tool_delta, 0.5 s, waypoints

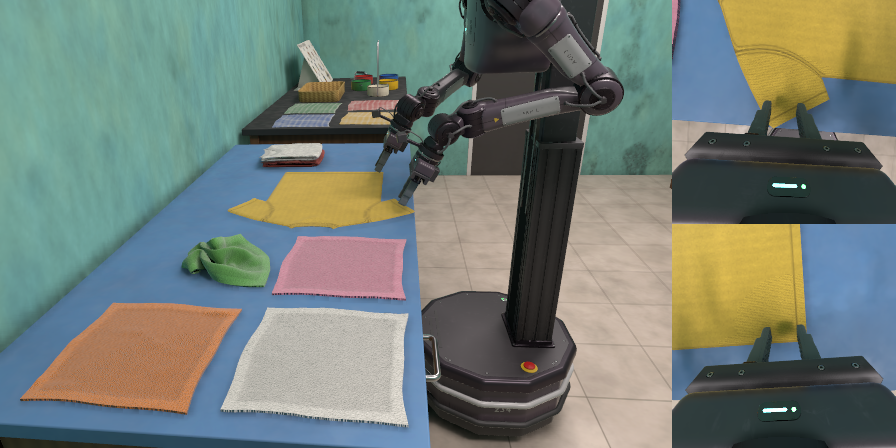R 119 488 1543, -47 88 5, 11 0 99, 36. L 161 487 1250, -47 88 5, 11 0 99, 36. Base. Camera 1285, -2 41 91, 100 4 0

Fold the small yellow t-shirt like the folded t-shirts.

R496499505500500500500 L497498505500500500500 B500500500
